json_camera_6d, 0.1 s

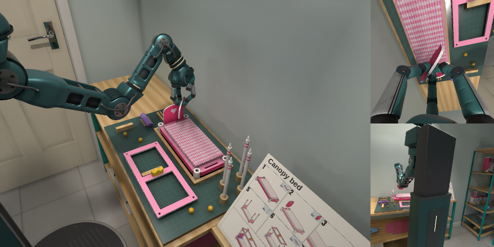R -17 -85 1027, -2 78 62, -98 -15 15, 2, tips 0 -13 152, 6 4 150, -6 4 150. Base. Camera 790, 2 -78 -62
{"arm": {"position": [-0.017, -0.085, 1.027], "rotation": [-0.212, 0.606, -0.767, -0.977, -0.149, 0.152], "gripper": 0.002, "thumb": [0.000, -0.013, 0.152], "index": [0.006, 0.004, 0.150], "middle": [-0.006, 0.004, 0.150]}, "base": [0.000, 0.000, 0.000]}

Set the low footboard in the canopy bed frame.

{"arm": {"position": [0.012, -0.046, 1.000], "rotation": [-0.406, 0.564, -0.720, -0.914, -0.270, 0.304], "gripper": 0.000, "thumb": [0.000, -0.001, 0.145], "index": [-0.006, -0.004, 0.142], "middle": [0.006, -0.003, 0.141]}, "base": [0.000, 0.000, 0.000]}
